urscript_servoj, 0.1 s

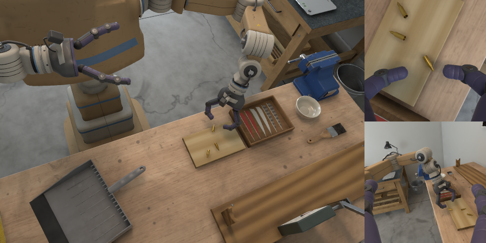R joints 79 22 -41 133 -51 -14 -148, 291 76 381, 13 99 -7, 97 -14 -20, 126, tips 0 -74 146, 0 74 147. L joints 81 71 -73 104 -72 9 151, 417 361 54, 27 -38 -89, -88 -47 -6, 43, tips 0 30 130, 0 -30 131. Torso joints 462. Camera 726 -2 868, -39 27 -88, 39 91 11
servoj([1.3829, 0.3809, -0.7237, 2.3221, -0.8916, -0.2452, -2.5907]) # right
rq_move(0) # right
set_thumb([0.000, -0.074, 0.146]) # right
set_index([0.000, 0.074, 0.147]) # right
servoj([1.4198, 1.2442, -1.2706, 1.8175, -1.2580, 0.1553, 2.6398]) # left
rq_move(168) # left
set_thumb([0.000, 0.030, 0.130]) # left
set_index([0.000, -0.030, 0.131]) # left
set_torso([0.462])

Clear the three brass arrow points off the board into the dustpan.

servoj([1.3986, 1.2409, -1.2771, 1.8104, -1.2351, 0.1418, 2.6293]) # left
